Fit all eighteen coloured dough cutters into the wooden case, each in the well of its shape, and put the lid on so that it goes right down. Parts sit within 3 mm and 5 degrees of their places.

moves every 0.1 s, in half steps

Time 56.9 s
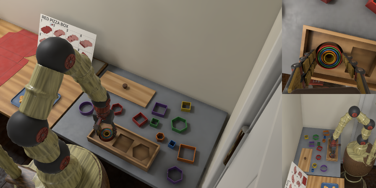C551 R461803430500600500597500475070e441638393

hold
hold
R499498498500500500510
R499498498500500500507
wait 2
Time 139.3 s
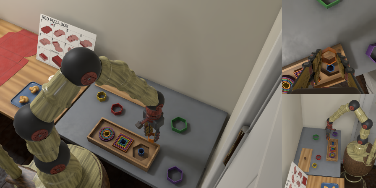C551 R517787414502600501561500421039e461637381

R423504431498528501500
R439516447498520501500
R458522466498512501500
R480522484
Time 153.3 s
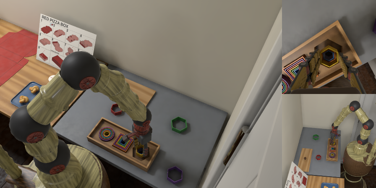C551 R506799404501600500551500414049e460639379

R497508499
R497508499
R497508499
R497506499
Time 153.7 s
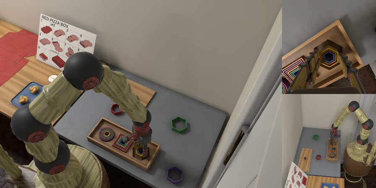C551 R506802404501600500551500414049e462640380

R499504498
R499502498
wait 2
R497496499500500500510
R497496499500500500508
hold
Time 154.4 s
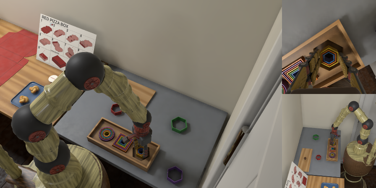C551 R506803404501600500551500414049e463641380

hold
hold
hold
hold
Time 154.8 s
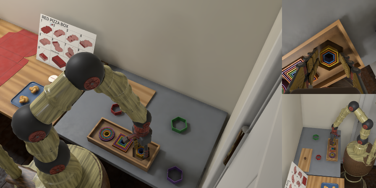C551 R506803404501600500551500414057e463641380

R496478497
R496456500
R484444525500504500500
R471448555500506500515
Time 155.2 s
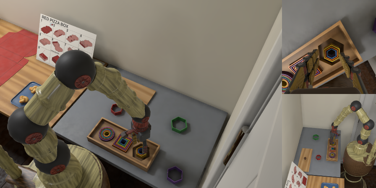C551 R504794407501600500549500413057e457637378

R461464579500508500500
R454484590501510502500
R453494592501510502500
R453496592501510502500
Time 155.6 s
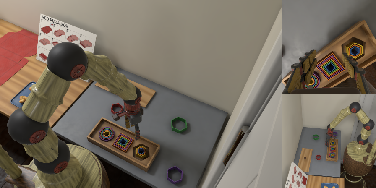C551 R495791426502600499543499410073e451635384

R452498591501510502500
R453498592503510501500
R453500592503510501500
R453498592504512503500
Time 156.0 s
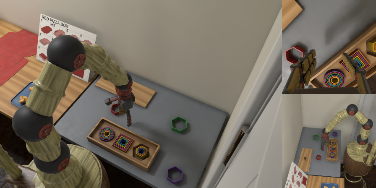C551 R485791446502600499536499407072e448637394

R453498592502512504500
R453500592501510502500
R456506586503508501500
R460512577503506501500
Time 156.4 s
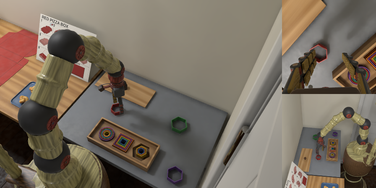C551 R475792466501600499530499405072e446641405

R472520552
R487528526502502504500
R496520505
R502506499503500501500
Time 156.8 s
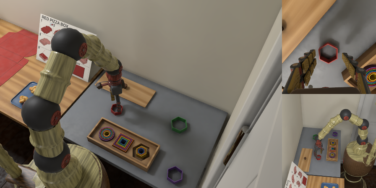C551 R472797471500600499529499404072e446645412

R501498497
hold
hold
hold
R504498498
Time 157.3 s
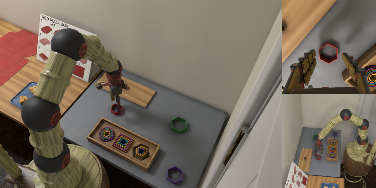C551 R472797471500600500529500404072e446645412

hold
R503498496
hold
hold
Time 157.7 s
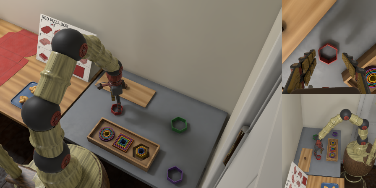C551 R473797471500600500529500404072e446645412

R496514500500502500500
R492532502500504500500
R494538501
R498528501502500499482
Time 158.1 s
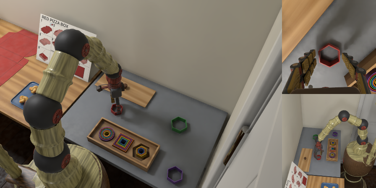C551 R471804472500600500527499404072e447649416

R500514496
R500502496
hold
R501498497
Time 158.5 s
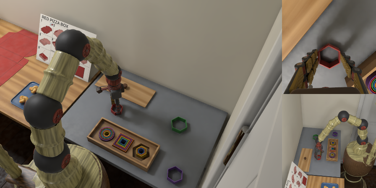C551 R471805472501600500527500404060e447649416

hold
hold
hold
hold
R501474497
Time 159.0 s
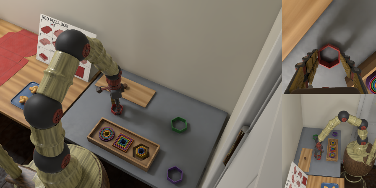C551 R471805472500600500527500404059e447649416

R502448495
R510424481500498500500
R518418463500496500500
R531436437498494501500
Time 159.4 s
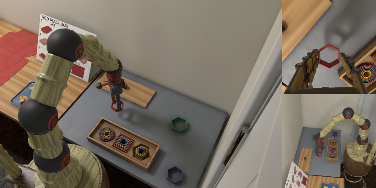C551 R474789466501600501529501404059e445641406

R542464415498490501500
R548486405498490501500
R550496404500490500500
R550498404499490498500
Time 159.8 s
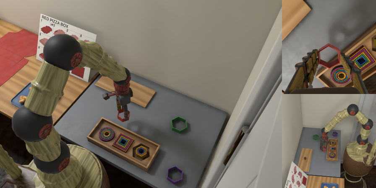C551 R484787447500600502536502407059e446636394

R549498402499488498500
R547498403497488499500
R547498403496488497500
R547498403498490496500
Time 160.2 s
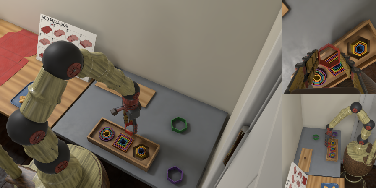C551 R495787426500600501544501410059e449634384

R547500403499490498500
R546502406499490498500
R543506412497490499500
R531516432
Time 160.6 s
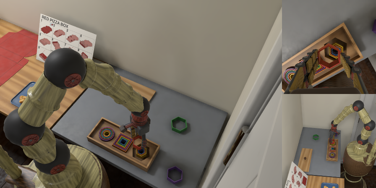C551 R505789406500600502550502414059e453633375

R520524457496498497500
R507522480
R502514495
R497506499
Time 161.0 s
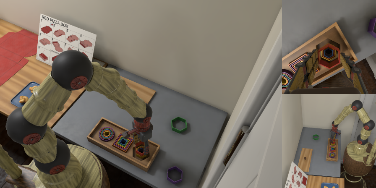C551 R506792404501600501551500414059e456635376

R497502499
hold
hold
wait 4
R496498497
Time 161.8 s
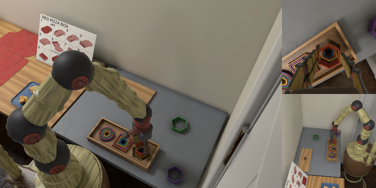C551 R506793404501600501551500414059e456635376

R495498498
R495496498
hold
hold
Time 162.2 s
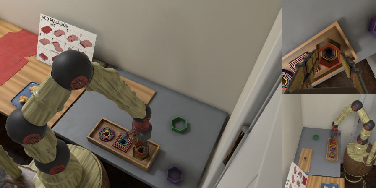C551 R506793403501600501551500414059e456635376

hold
R499500498
R499502498
R497506499
R497508499
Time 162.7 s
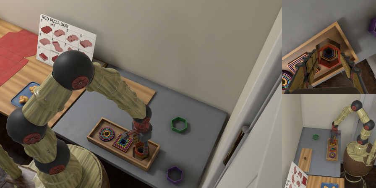C551 R506794403501600501550500414059e457636377

R497510499
R497508499
R497508499
R499508498
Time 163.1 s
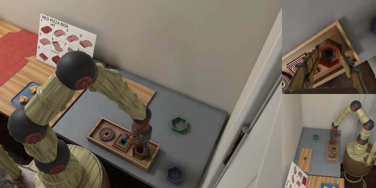C551 R506797404501600500551500414059e458637378

R499508498
R499508498
R497508499
R497508499
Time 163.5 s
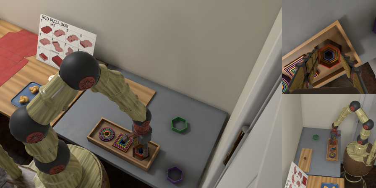C551 R506799403501600501551500414059e460638379

R497508499
R496508497
R496508497
R497506499
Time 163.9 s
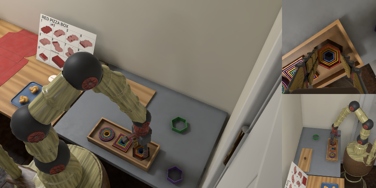C551 R506802403501600501551500414059e462640380

R497504499
R497502499
hold
hold
